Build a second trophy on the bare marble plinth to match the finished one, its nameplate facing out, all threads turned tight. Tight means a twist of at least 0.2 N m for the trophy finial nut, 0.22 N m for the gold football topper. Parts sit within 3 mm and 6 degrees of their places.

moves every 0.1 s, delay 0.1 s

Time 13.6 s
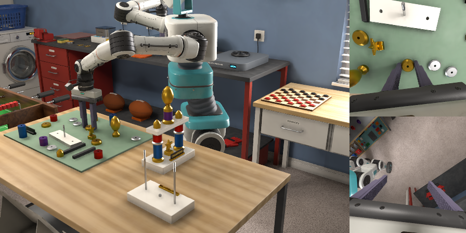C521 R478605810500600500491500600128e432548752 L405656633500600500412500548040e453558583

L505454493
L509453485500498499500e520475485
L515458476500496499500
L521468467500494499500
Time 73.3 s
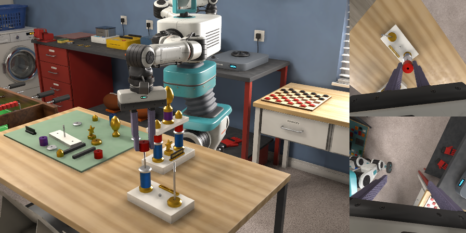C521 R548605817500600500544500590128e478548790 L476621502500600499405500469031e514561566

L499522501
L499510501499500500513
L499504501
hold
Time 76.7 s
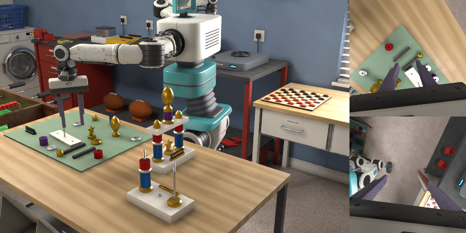C521 R548605816500600500544500590128e478548790 L404630577500600500405500469053e477563561

L487507552
L488507552
L488507552
L488507552
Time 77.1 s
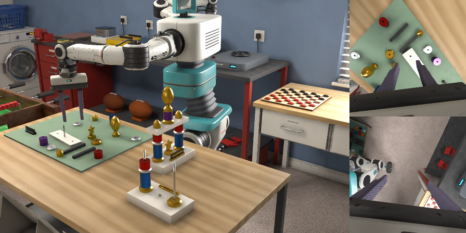C521 R548605816500600500544500590128e478548790 L398634600500600500405500469053e464565564

L489508552
L488507553
L488507553
L488509551
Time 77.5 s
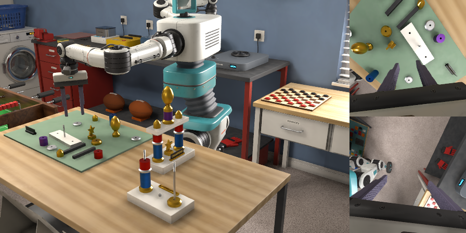C521 R548605816500600500544500590128e478548790 L393637623500600500405500469053e447570571

L489517546
L491526539e474510523
L495529524
L498525510
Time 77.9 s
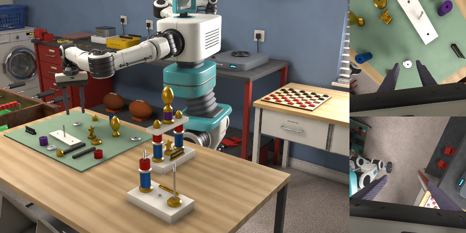C521 R548605816500600500544500590128e478548790 L389644643501600500405501469053e432576583

L500515502
hold
hold
L500500500
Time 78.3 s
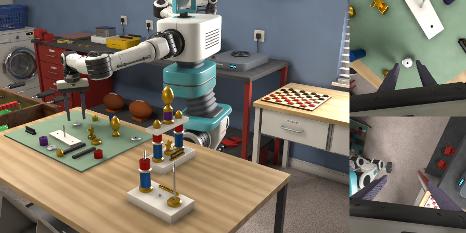C521 R548605816500600500544500590128e478548790 L388651646500600500405500469053e431578584

L500502500
L500509499
L500516498
L500515498
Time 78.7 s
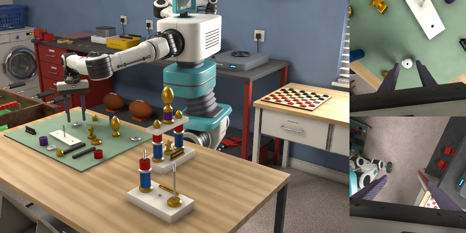C521 R548605816500600500544500590128e479548790 L388654646500600500405500469053e431578584

L500510499500500501500
L500505500
hold
hold
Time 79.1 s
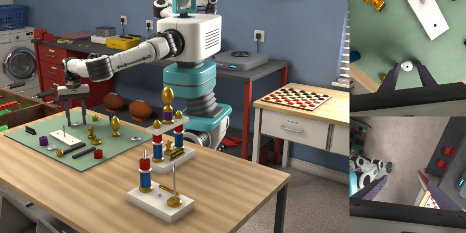C521 R548605816500600500544500590128e479548790 L388658645499600500405499469053e431579584

L500500500500500500460
L500500500500500500460
L500500500500500500460
hold
L500500500500500500463
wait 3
L500488499
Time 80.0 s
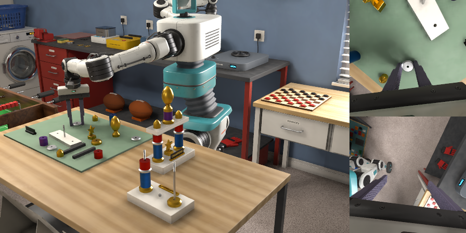C521 R548605816500600500544500590128e479548790 L388658645499600500405499469037e431579584

L501475497
L503464488
L505460477
L508467464
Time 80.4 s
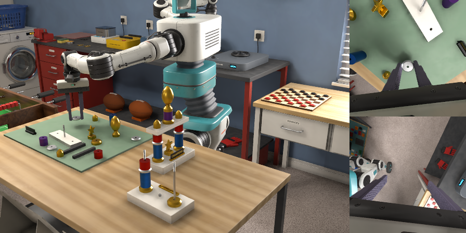C521 R548605816500600500544500590128e479548790 L389648643499600500405499469037e433577582

L511478455
L512486450
L512491448
L512493448
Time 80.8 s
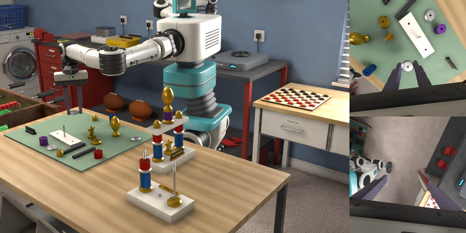C521 R548605816500600500544500590128e479548790 L393637624499600500405499469037e447571571

L512493448
L512493447e537493487
L512493447
L512493448
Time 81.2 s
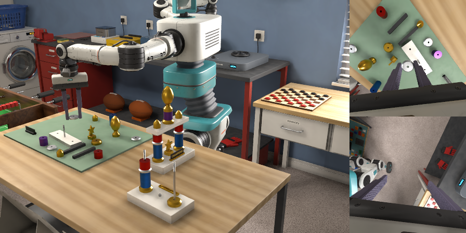C521 R548605816500600500544500590128e479548790 L398634601499600500405499469037e464566564

L513493448
L515492448
L517492449
L519492450e523497499
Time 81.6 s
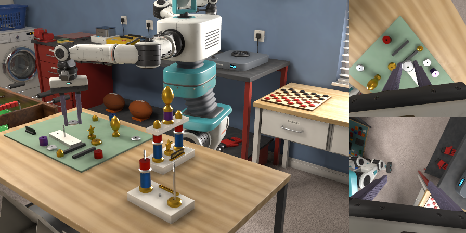C521 R548605816500600500544500590128e479548790 L404631578499600501405499469037e478562561

L521492451e523501499
L524491453
L527491454
L530491456
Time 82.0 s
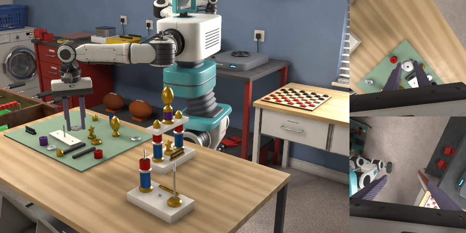C521 R548605816500600500544500590128e478548790 L413627557499600501405499469037e489562561

L533491458
L535491460e521499503
L537491462e521499504
L539490464e520500504
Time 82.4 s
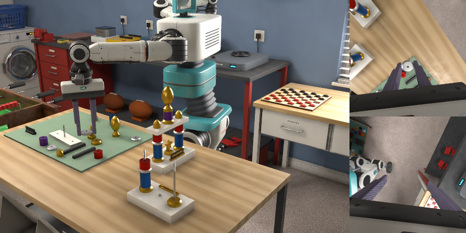C521 R548605816500600500544500590128e478548790 L427623538499600500405499469037e499560562

L542490466
L543491468
L544491469
L544491470
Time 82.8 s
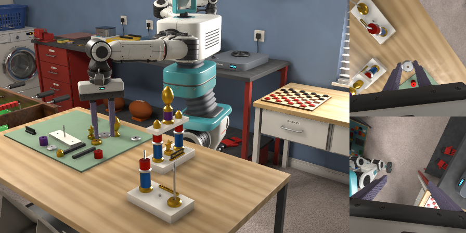C521 R548605816500600500544500590128e479548790 L445619523499600500405499469037e508559564

L544491470e511499504
L543491469
L542492470
L534498476
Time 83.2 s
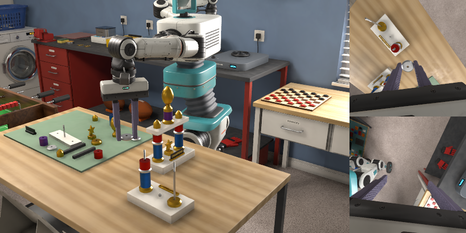C521 R548605816500600500544500590128e479548790 L465615509499600501405499469037e513558566

L523505484
L511508491
L503508497
hold
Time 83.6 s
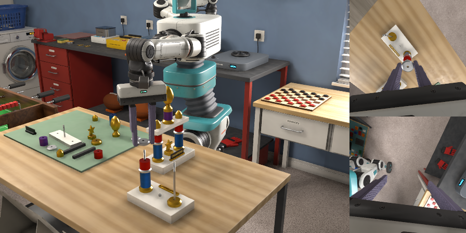C521 R548605816500600500544500590128e479548790 L476616501499600500405499469037e513558566

hold
hold
L500503500
L500507500
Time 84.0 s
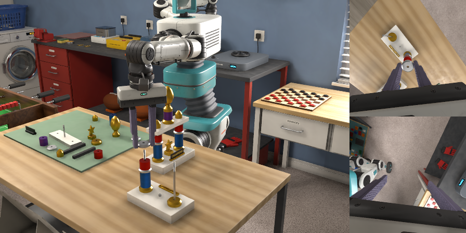C521 R548605816500600500544500590128e479548790 L476617501499600500405499469037e513559566

L500508500
L500507500
L500504500
hold
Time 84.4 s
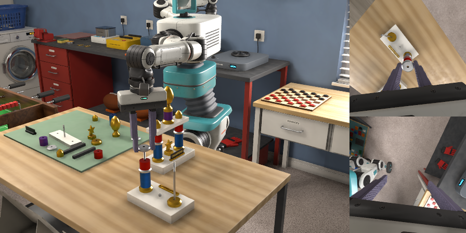C521 R548605816500600500544500590128e479548790 L476620501499600500405499469037e514560566

hold
hold
L500505500
L500510500
L500513500
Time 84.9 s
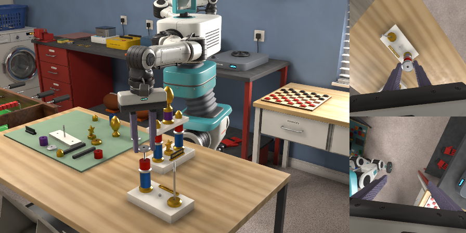C521 R548605816500600500544500590128e479548790 L476621501499600500405499469037e514561566

L500514500
L500511500
L500508500500500500514
L500504500
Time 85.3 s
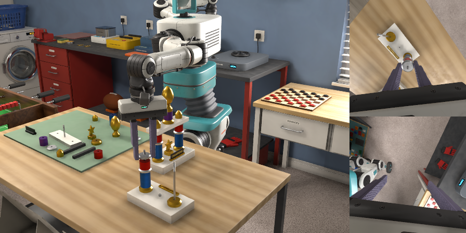C521 R548605816500600500544500590128e479548790 L476627501499600500405499469037e514563566

hold
hold
hold
hold
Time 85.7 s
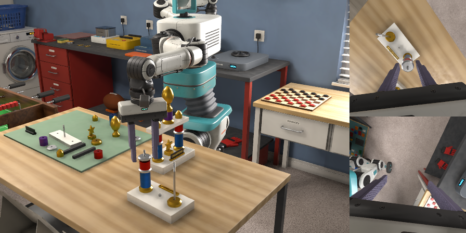C521 R548605816500600500544500590128e479548790 L476628501499600500405499469051e514564566

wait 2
L496491503500498500533
L491484508500496500500e501494501
L479490520500490500500e504497502
L468501531500484500500e506503502
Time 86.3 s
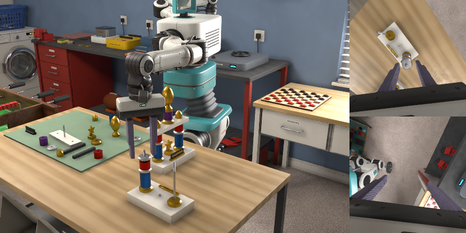C521 R548605816500600500544500590128e479548790 L474624503499600500406499467055e515562566

L462506535500482500500
L460506536501482500500
L461506537501482500500
L461507537501482500500
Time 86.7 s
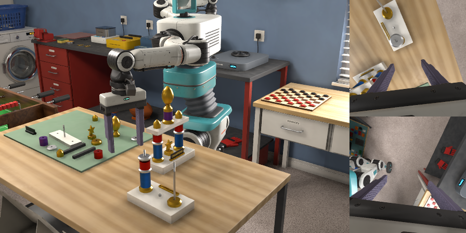C521 R548605816500600500544500590128e478548790 L458625517500600499417500444084e516562567

L461507536501482501500e487502495
L461506536500482501500e484504494
L461506536500481501500e482501494
L460506536501481501500e476501493
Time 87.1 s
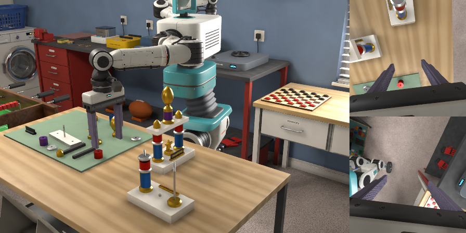C521 R548605816500600500544500590128e479549790 L441628533500600499436499423084e510563565

L461506536501482500500e472501493
L461506536500482500500e471501494
L461506536500482501500e469503495
L461506536501482501500
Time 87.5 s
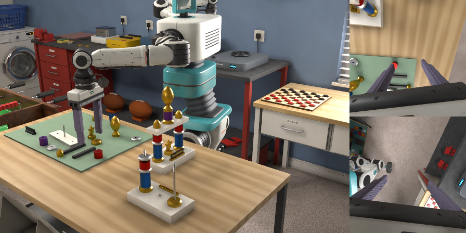C521 R548605816500600500544500590128e478548790 L424631550500600499459499409084e498563562

L462507536501482500500
L461507536500481500500
L461506536500481501500
L461506536500482501500
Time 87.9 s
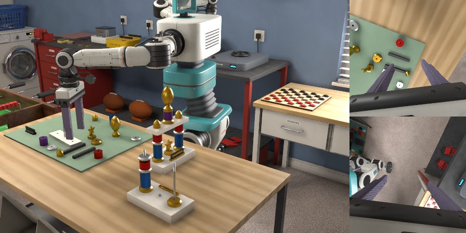C521 R548605816500600500544500590128e479548790 L407634566501600500486500401084e482563561

L461506536500482500500
L461506536500482500500
L462506536500482501500
L462506535500482501500
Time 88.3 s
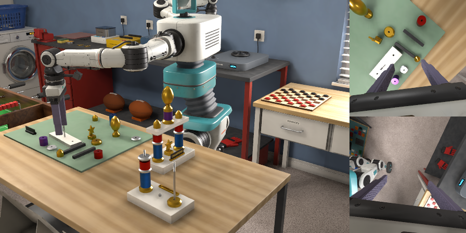C521 R548605816500600500544500590128e479548790 L390637582501600500514499401084e462566564

L461506536500482501500
L461507536500482501500
L461506536500482501500
L461506535500482501500e460508530
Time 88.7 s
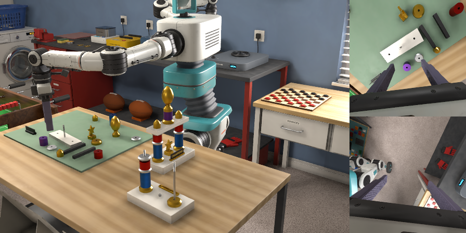C521 R548605816500600500544500590128e479548790 L373639598501600500541500409084e444572573

L461506536500482501500e462505534
L460505536499482501500e463503539
L461506536499482501500e464504544
L463507534500483501500
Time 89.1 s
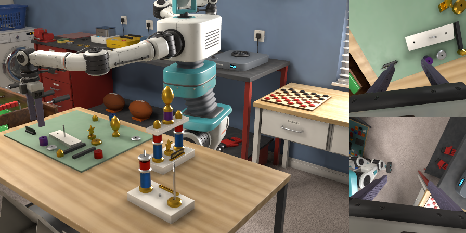C521 R548605816500600500544500590128e479548790 L356642613501600500564499423084e426575589

L474512524500488501500
L485515513500493501500
L493511504
hold
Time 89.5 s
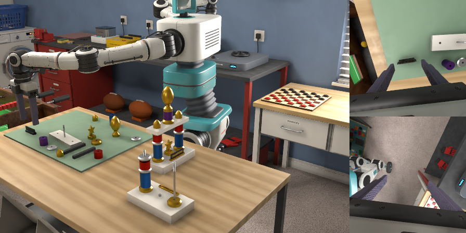C521 R548605816500600500544500590128e478548790 L345647625501600500578499437084e416577605

hold
hold
L501505500
L502510500
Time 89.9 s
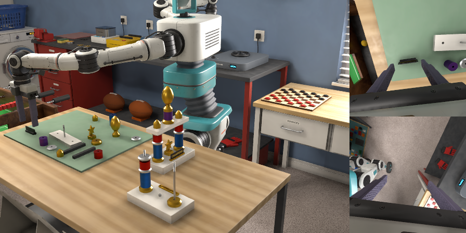C521 R548605816500600500544500590128e479548790 L344648625500600500578500437084e416577606

L503514500
L502516500
L501513500
L500509500
